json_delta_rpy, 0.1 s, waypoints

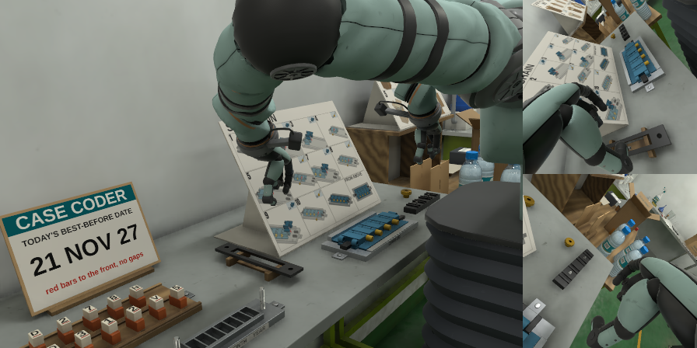R 267 -137 146, 3 0 -100, -2 -100 0, 33, tips 13 8 92, 13 71 92, 5 37 62. L 351 271 152, 0 -1 -100, -34 94 -1, 33, tips 13 -8 92, 13 -71 92, 5 -37 62. Base. Camera -141 850 395, 66 -71 -25, -74 -67 -5

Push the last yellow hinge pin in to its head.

{"done": true}
